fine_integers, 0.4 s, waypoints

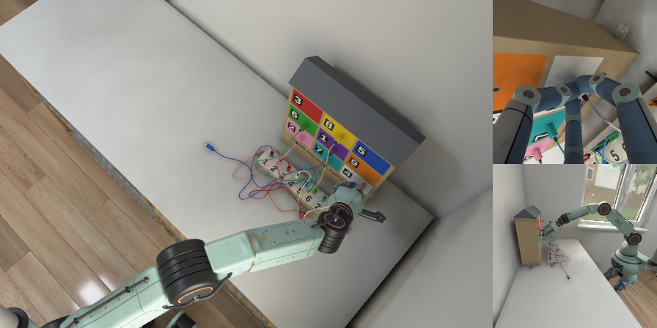R 702 -336 139, 80 -1 -60, -59 20 -78, 0, tips 0 -2 142, 10 4 145, -11 4 145. Base. Camera 191 -310 1284, 32 21 -92, 58 -81 1
70206,-33630,13923,-14704,18029,-7397,7,0,-190,14238,1009,352,14540,-1084,388,14538,0,0,0

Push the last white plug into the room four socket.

70599,-33616,13721,-14696,18014,-7415,460,0,524,13857,-1192,-646,13135,1016,-698,13234,28,-5,3
